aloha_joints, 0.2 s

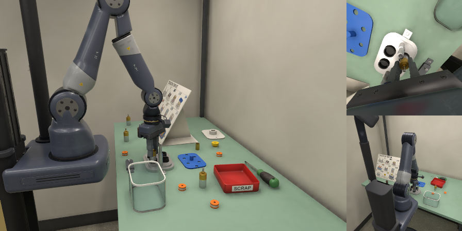R joints -5 32 123 0 26 49, 343 24 882, 0 0 -100, -70 -71 0, 24. Torso joints 540. Base. Camera 213 -858 1276, 23 94 -27, 97 -23 0
[-0.083, 0.553, 2.139, -0.001, 0.452, 0.863, 0.22, 0.540, 0.000, 0.000, 0.000]

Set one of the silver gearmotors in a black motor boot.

[-0.084, 0.560, 2.139, 0.000, 0.444, 0.863, 0.35, 0.540, 0.000, 0.000, 0.000]
